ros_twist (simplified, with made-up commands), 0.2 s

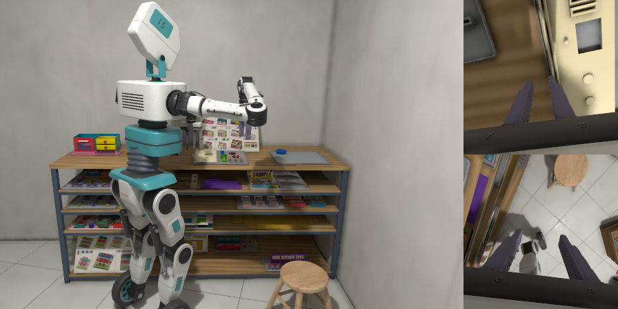R 353 -328 240, 0 0 -100, -48 -88 0, 70. L 464 181 69, -1 0 -100, 63 -78 -1, 30. Base. Camera -923 -1296 565, 75 61 -26, 64 -77 2

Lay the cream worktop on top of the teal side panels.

right_twist: {linear: {x: 0.000, y: 0.000, z: 0.000}, angular: {x: 0.00, y: 0.00, z: 0.00}}
right_gripper: {position: 0.070}
left_twist: {linear: {x: 0.064, y: -0.074, z: -0.018}, angular: {x: 0.01, y: 0.00, z: 0.20}}
left_gripper: {position: 0.030}
cmd_vel: {linear: {x: 0.000, y: 0.000}, angular: {z: 0.00}}
